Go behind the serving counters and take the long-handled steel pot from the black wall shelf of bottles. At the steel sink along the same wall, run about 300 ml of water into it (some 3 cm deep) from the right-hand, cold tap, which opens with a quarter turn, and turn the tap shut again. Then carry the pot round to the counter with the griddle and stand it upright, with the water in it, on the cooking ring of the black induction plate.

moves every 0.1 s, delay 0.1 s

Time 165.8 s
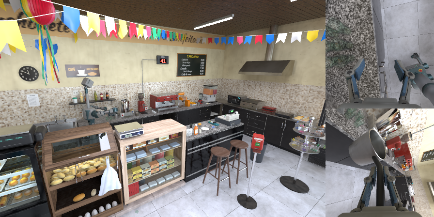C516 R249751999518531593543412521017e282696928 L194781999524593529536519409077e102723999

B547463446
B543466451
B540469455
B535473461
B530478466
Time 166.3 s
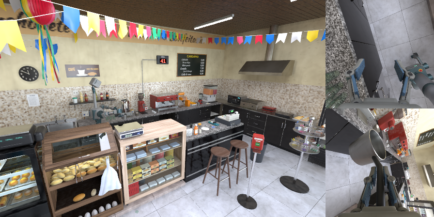C516 R293751999535531588547412512017e304696908 L252781999529593523518519403077e158724999

B524482473
B518486480
B512491486
B506496493
R495496502 B503499498
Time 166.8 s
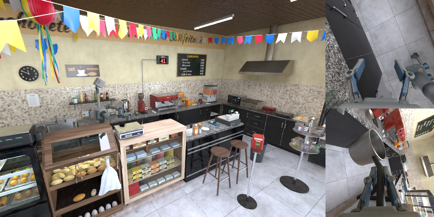C516 R313751999544531585548412507017e314696896 L279781999531593521509519402077e186723999

B504500500
B507500501
B511500501
B514500500
B518500500
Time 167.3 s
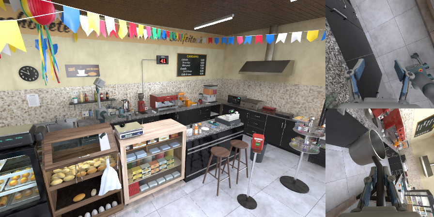C516 R315750999544531585547412508017e317696898 L281781999531593521509519402077e190724999

B522500500
B526500500
B529500500
B533500500
B536500500
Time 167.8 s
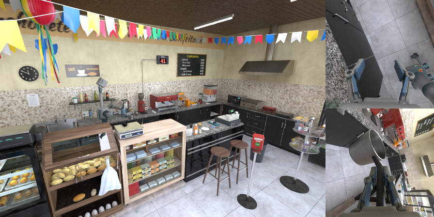C516 R328750999544531584547412507017e330696905 L293781999531593521509519402077e204724999

B539500500
B542500500
B545500500
B548500500
B551500500
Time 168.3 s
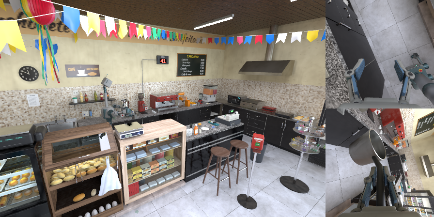C516 R345750999544531584547412507017e346696915 L311781999531593521509519402077e219724999

B554500500
B556500500
B559500500
B561500500
B563500500
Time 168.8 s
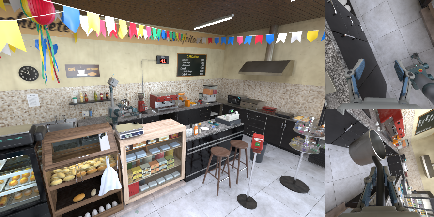C516 R370750999544531584547412507017e371696929 L336781999531593521509519402077e245724999

B565500500
B568500500
B570500500
B570500500
B572500500
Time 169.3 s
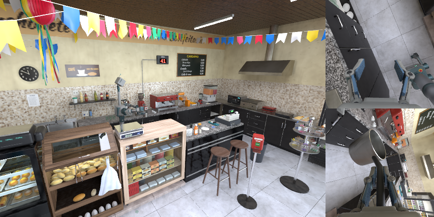C516 R401750999544531584547412507017e402696947 L367781999531593521509519402077e275724999

B573500500
B575500500
B575500500
B576500500
B576500500
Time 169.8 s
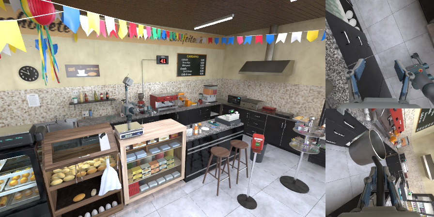C516 R435750999544531584547412507017e436696967 L401781999531593521509519402077e310724999

B578500500
B578500500
B577500499
B576500499
B578500500
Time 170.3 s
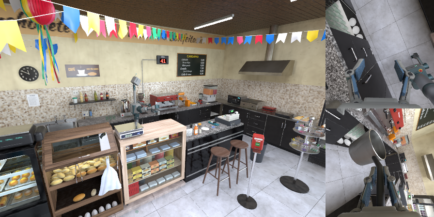C516 R475751999544531584547412507017e479696992 L441781999531593520509519402077e353724999

B576500500
B576500500
B574500500
B574500500
B573500500
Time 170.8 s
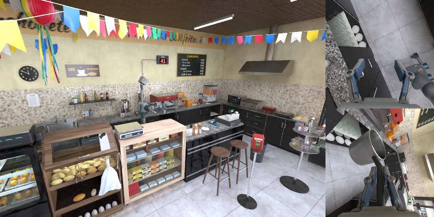C516 R507751999544531584547412507017e507696999 L473781999531593521509519402077e381724999

B572500500
B570500500
B568500500
B567500500
B566500500
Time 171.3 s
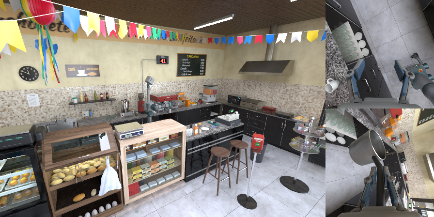C516 R540751999544531584547412507017e540696999 L506781999531593521509519402077e414724999

B563500500
B560500500
B558500500
B556500500
B553500500
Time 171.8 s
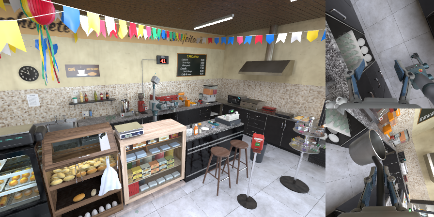C516 R569750999544531584547412507017e569696999 L535781999531593521509519402077e443724999

B550500500
B547500500
B544500500
B541500500
B538500500
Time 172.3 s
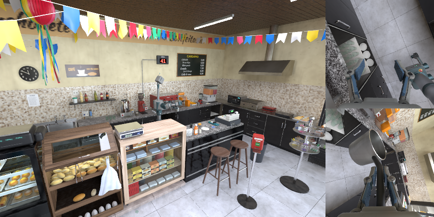C516 R592751999544531584547412507017e592696999 L558781999531593521509519402077e466724999

B535500500
B532500500
B528500500
B525500500
B521500500
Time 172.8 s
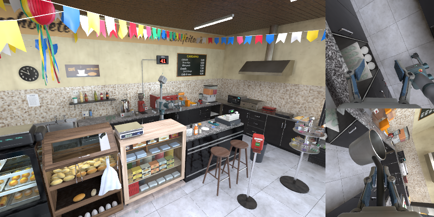C516 R608751999544531584547412507017e608696999 L573781999531593520509519402077e482724999

B517500500
B514500500
B511500500
B507500500
hold
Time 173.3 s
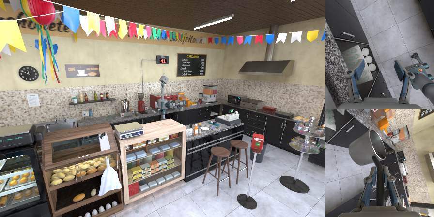C516 R615750999544531584547412507017e616696999 L581781999531593521509519402077e490724999

hold
hold
R498497498 B501500500
B503500500
B506500500
